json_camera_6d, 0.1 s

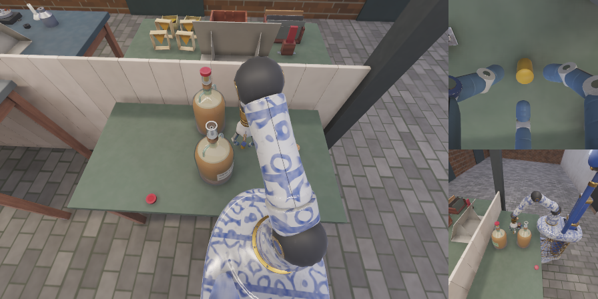R 98 -41 905, 1 50 86, -75 -56 33, 49, tips 0 -32 147, 29 16 147, -28 16 147. Base. Camera 1519, 0 -50 -87
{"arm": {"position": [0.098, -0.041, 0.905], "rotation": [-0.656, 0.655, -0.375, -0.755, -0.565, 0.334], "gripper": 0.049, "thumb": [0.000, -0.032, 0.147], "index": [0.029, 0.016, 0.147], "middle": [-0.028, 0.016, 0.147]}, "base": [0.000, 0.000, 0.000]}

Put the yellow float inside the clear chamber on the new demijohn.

{"arm": {"position": [0.097, -0.034, 0.914], "rotation": [-0.656, 0.655, -0.375, -0.755, -0.565, 0.333], "gripper": 0.040, "thumb": [0.000, -0.027, 0.147], "index": [0.025, 0.014, 0.147], "middle": [-0.023, 0.013, 0.147]}, "base": [0.000, 0.000, 0.000]}
